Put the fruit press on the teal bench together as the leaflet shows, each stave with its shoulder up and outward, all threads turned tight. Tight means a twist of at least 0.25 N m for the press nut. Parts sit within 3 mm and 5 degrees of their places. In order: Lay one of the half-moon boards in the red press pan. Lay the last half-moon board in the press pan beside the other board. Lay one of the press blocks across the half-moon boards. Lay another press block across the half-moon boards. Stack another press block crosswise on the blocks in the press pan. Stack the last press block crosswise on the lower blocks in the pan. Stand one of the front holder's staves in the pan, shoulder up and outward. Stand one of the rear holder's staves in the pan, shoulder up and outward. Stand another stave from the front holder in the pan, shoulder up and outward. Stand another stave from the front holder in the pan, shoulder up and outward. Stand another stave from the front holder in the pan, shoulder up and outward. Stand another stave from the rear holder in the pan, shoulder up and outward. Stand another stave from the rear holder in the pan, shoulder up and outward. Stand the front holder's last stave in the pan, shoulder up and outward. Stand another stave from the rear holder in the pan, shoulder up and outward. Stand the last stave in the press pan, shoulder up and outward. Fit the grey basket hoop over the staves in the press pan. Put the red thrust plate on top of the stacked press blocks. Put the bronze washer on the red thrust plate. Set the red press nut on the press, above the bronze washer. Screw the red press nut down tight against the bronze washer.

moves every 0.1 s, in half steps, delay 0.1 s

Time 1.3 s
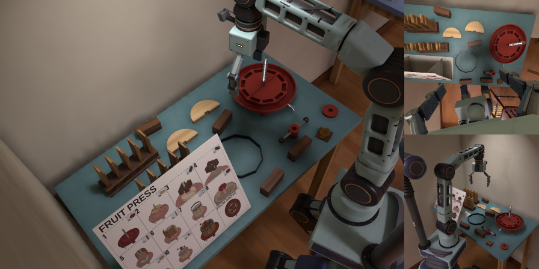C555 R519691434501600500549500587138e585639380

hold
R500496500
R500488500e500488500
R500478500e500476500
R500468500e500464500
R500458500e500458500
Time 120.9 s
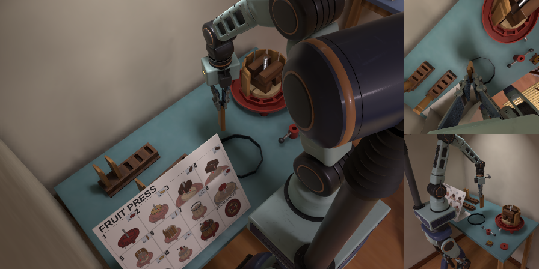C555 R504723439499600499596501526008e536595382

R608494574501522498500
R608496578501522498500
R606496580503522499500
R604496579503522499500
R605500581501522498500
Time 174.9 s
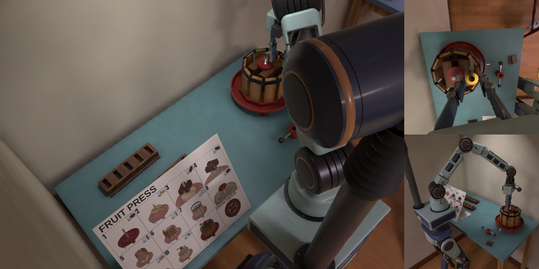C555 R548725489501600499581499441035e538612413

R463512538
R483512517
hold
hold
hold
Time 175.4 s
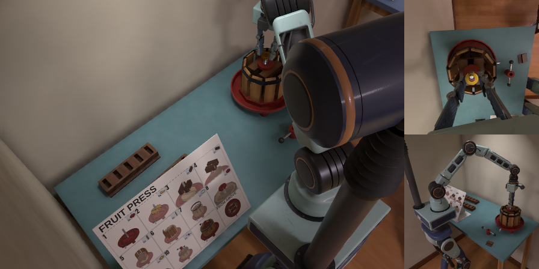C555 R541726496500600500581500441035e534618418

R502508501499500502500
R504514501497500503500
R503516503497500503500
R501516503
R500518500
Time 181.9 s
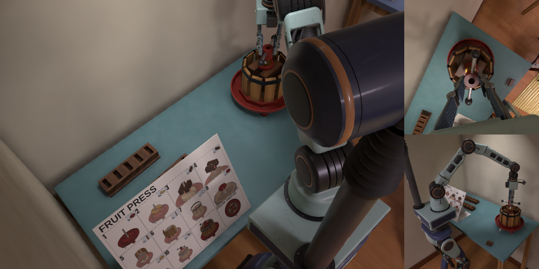C555 R541721495500600499600499496035e540614416

hold
hold
R500504500
R502510501
R502512501
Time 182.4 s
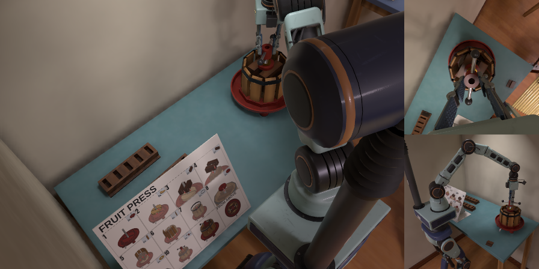C555 R541722496500600500600500497035e540614416

R502510501
R500510500
R500508500
R500506500
hold
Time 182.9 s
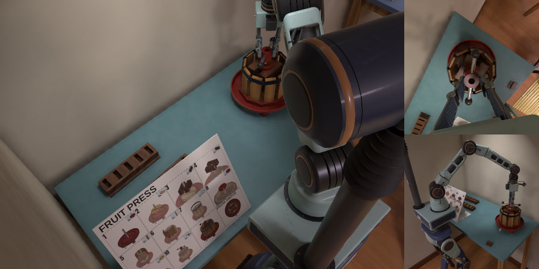C555 R541725496500600500600500497035e540616417

hold
R500502500500544500500
R500502500500588500500
R500502500500602500500
R500502500500602500500
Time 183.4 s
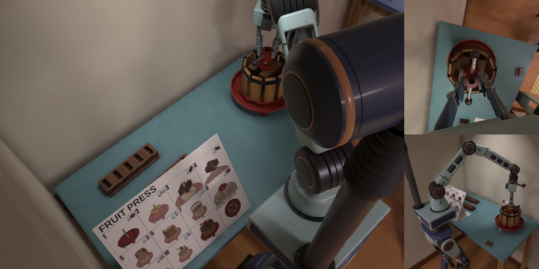C555 R541725496500600500590500456035e537616417

R500502500500604500500e464514500
R502502501500604500500
R502502501500604500500
R501502503500598500500
R501502503500562500500
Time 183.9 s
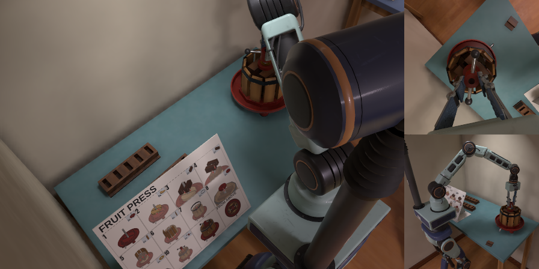C555 R541725496500600500515500401035e529620417

R501502503500520500500
hold
hold
R502504501500498500513
hold
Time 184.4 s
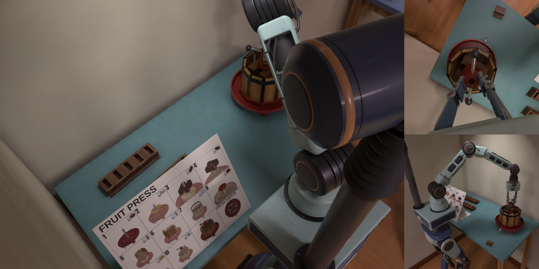C555 R541725496500600499497499400035e526621417

hold
hold
R498496499
R499484502
R499470502
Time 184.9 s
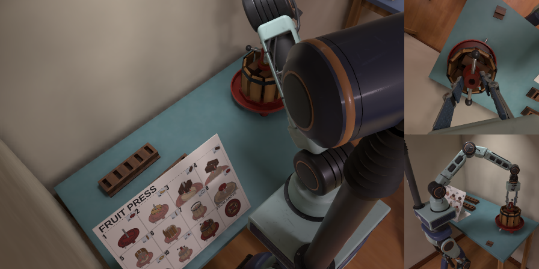C555 R541725496500600499497499400048e527621417

R500466500
R501468498
R500482500
hold
hold
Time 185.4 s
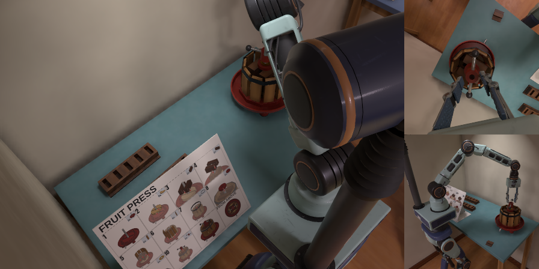C555 R541718496500600500497500400048e527618415

hold
R502500471500500500460
R502502441502500501460
R492504432502500501460
R480512442500500500461
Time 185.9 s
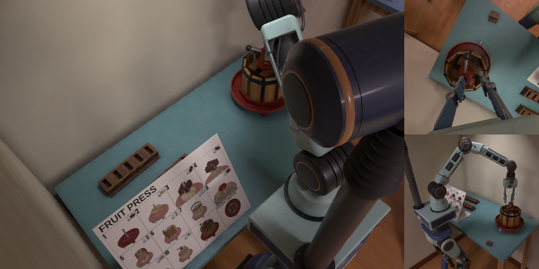C555 R541719488500600501497501400033e527614411

R464526475
R452534511
R445528553498496499500
R449516584498490499500
R486506599500488500500
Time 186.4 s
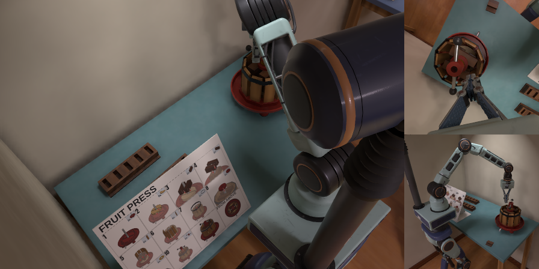C555 R530725490500600500500500400000e522616410

R527504598502488501500
R570502578501488503500
R595502542501488503500
R604500499504488501500
R596500455502488501500
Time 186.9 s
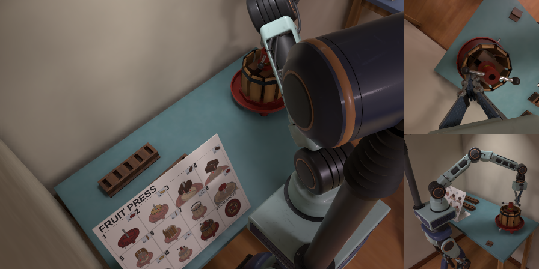C555 R543726509500600499511499401000e530630426

R565498417502488501500
R528498397501488498500
R478500401499488497500
R432500417499488497500e463456436
R405500458498488499500e454484461
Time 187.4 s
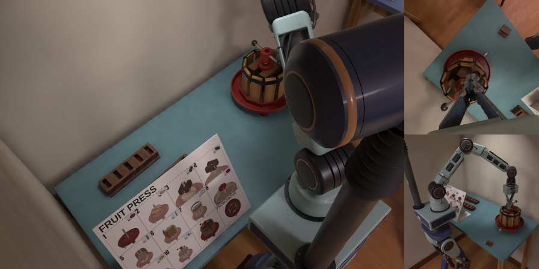C555 R550726487499600501522501402000e534614414

R396502493496488499500e457510489
R406502545498488499500e464536523
R431504582497488501500
R477504600497488501500
R519504602499488502500
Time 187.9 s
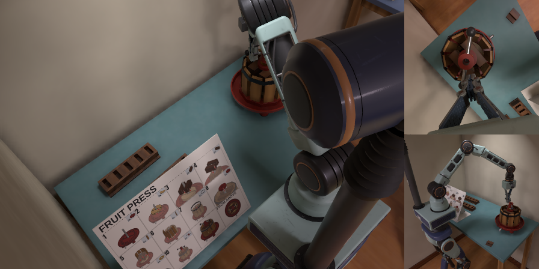C555 R528726495500600500533500406000e524618413

R566502583501488503500
R597502549501488503500
R602500504502488501500
R599502459503488499500
R567498418503488499500
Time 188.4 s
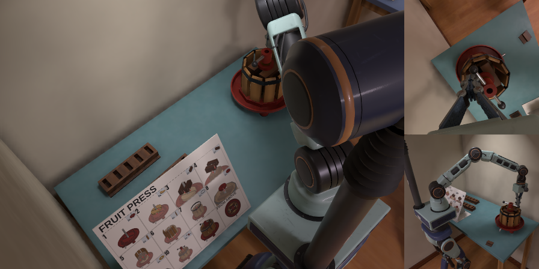C555 R548727507500600499543499410000e534628427

R531498399503488499500
R479500397500488500500
R436498416498488499500
R410500454497488497500
R394500494498488499500
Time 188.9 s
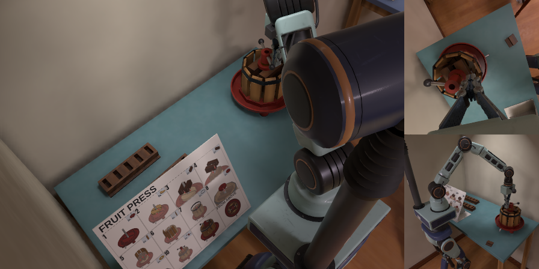C555 R546727484500600501553501415000e535611411

R403504542498488499500
R430504577498488499500
R468504597497488501500
R516504605499488502500
R565504586501488503500
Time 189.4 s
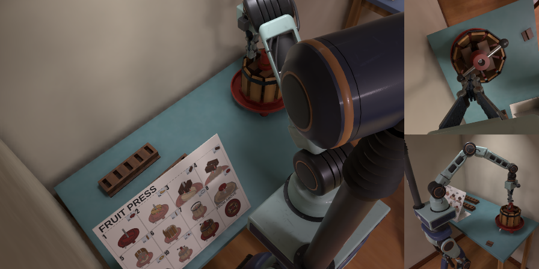C555 R529727500501600499562499422000e527621418

R590502557503488503500
R602502504502488501500
R597500460502488501500
R571498423503488499500
R535500400500488500500
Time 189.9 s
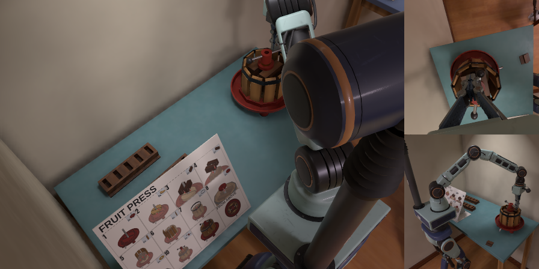C555 R552728503500600500571500429000e538625425

R480498400500488500500
R442500412499488497500e469454438
R415500447497488497500e456480461
R393502490498488499500e453504488
R399504539498488499500
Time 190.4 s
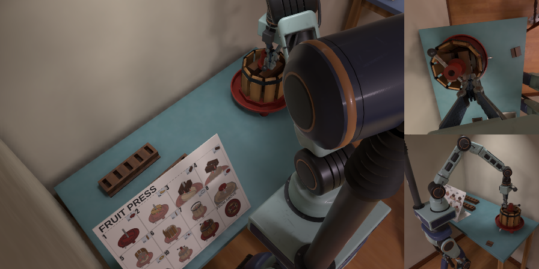C555 R541728483500600501578501438000e535610410

R424504571496488501500
R465502600497486501500
R514504605499488502500
R560504589501488503500
R588504556504488501500
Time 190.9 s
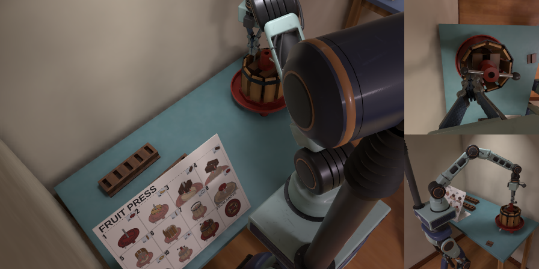C555 R532728505500600499585499447000e530624422

R605502509504488501500
R601498466502488501500
R574498428502488501500
R537500401501488498500
R485500397501488498500
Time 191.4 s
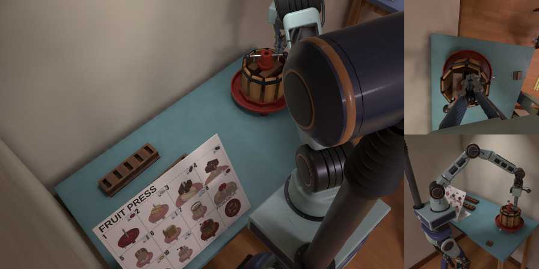C555 R554729498499600500590501457000e542621423

R460498410499490497500
R465488449498494499500
R488478485
R500468513
R498464525
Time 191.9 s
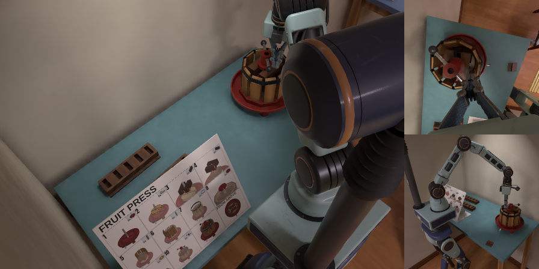C555 R548726484500600501593500463000e540609410

R496478518
hold
hold
R500498500
R497498503500500500540
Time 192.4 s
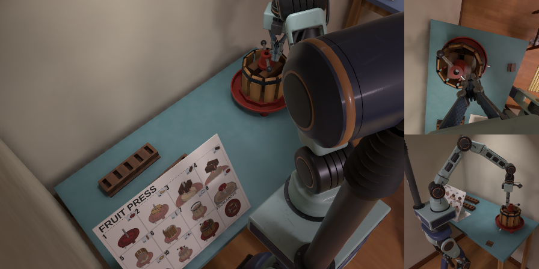C555 R548722487500600500593500463000e540610410

R486500521500500500540
R474502538500500500540
R470504543500500500540
R476502538500500500535
R485500524
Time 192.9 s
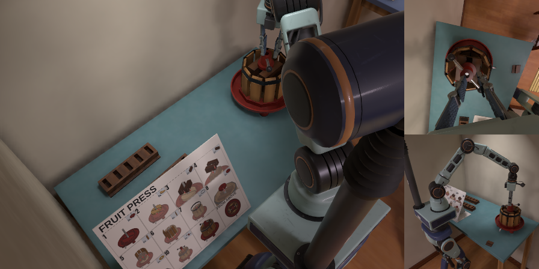C555 R543722494500600500593500463038e538613415

R495500509
hold
hold
R500514500500496500500
R500530500500494500500
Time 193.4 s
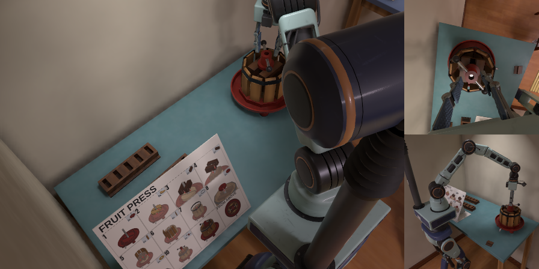C555 R541722496500600500593500463052e537616417

R500536500500494500500
R499528502
R500516500500498500500
R500506500
hold
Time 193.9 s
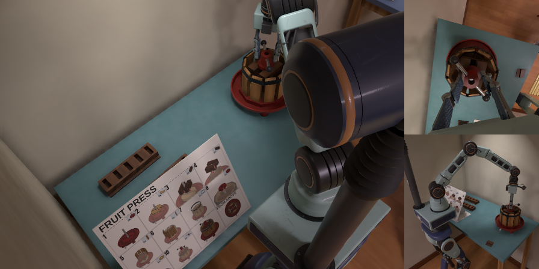C555 R542729496500600500594500467052e537618419

hold
R500500500500500500460
R500500500500500500460
R500500500500500500460
R500500500500500500460
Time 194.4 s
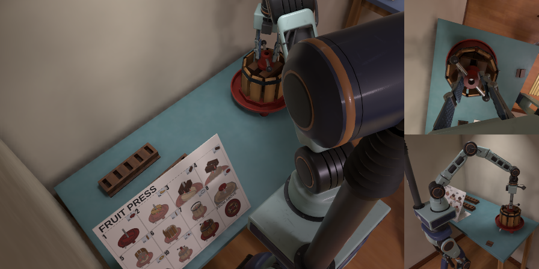C555 R541729496500600500594500467039e537618419

R500500500500500500465
hold
R500500500500518500500
R500500500500548500500
R502500501500570500500
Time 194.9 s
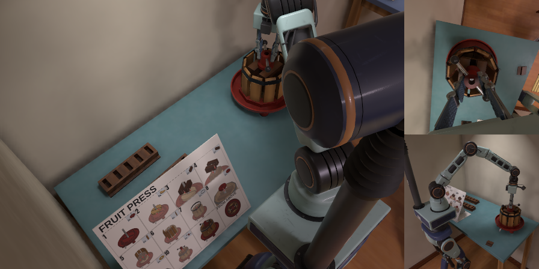C555 R541729496500600500590500457035e536618419

R502500501500578500500
R502500501500578500500
R502500501502578501500
R502500501502560501500
R502500501500530500500
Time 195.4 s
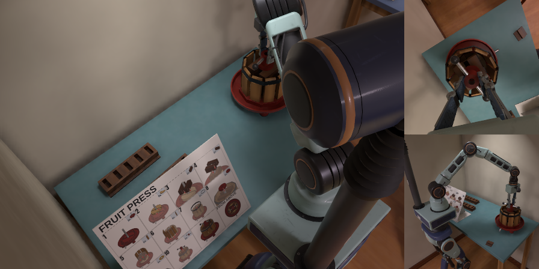C555 R541729496500600500541500409035e531620419

hold
hold
R500500500500504500534
hold
hold
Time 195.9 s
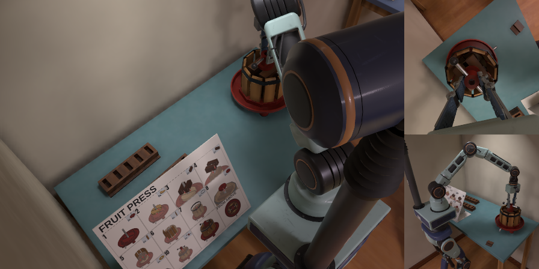C555 R542729496500600500535500406036e530620419

hold
hold
hold
hold
hold
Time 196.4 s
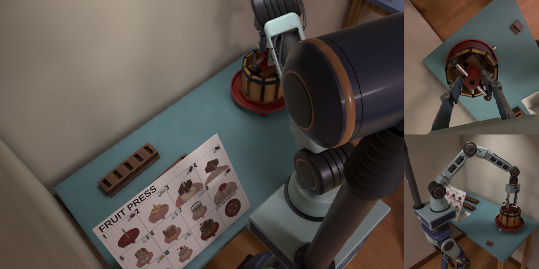C555 R542729496500600500534500406063e530620419

hold
hold
R500496500
R500478500
R500456500
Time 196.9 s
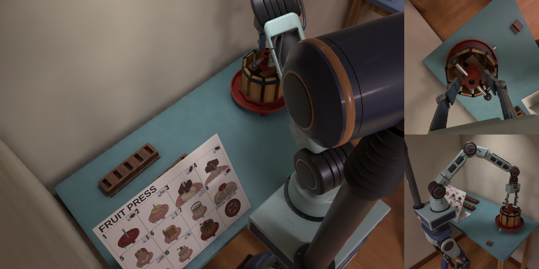C555 R542728496500600500534500406070e530620419

R499434496
R500420489
R502410475
R503408467
R504428470
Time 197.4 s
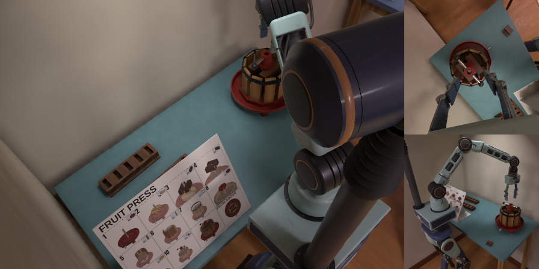C555 R542708492500600500534500406070e532612411

R503454480
R501480492
hold
R500500500
hold
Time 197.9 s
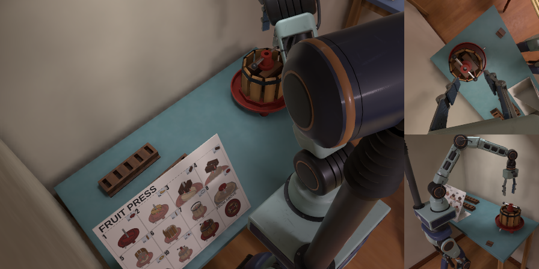C555 R542699489500600500534500406070e534607405

hold
hold
hold
hold
hold
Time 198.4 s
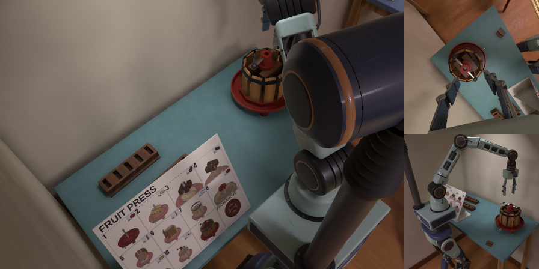C555 R542700489500600500534500406070e534607405

hold
hold
hold
hold
hold
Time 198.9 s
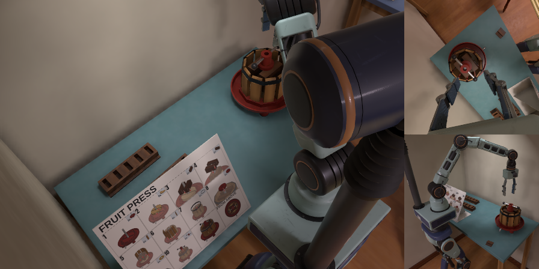C555 R542700489500600500534500406070e534607405

hold
hold
hold
hold
hold
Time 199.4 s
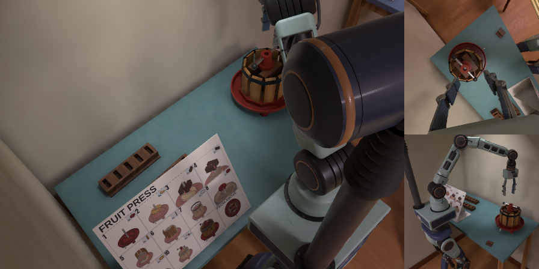C555 R542700489500600500534500406070e534607405

done
